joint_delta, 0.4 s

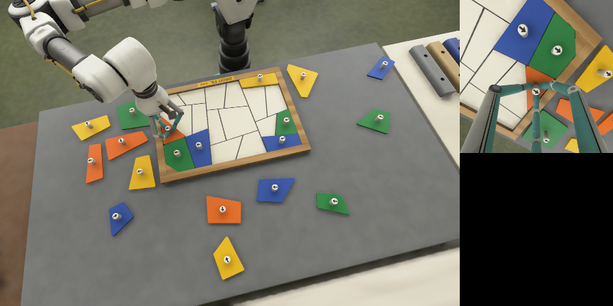R joints 87 91 -70 118 -87 97 -58, 396 -408 27, 2 -1 -100, -9 -100 1, 10, tips 0 -12 199, 9 5 199, -10 5 199. Torso joints 232. Base. Camera 814 -352 700, -36 12 -92, 41 91 -4

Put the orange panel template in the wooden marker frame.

R498500499497498498496507t500496500i503501500m496502500 B500500500
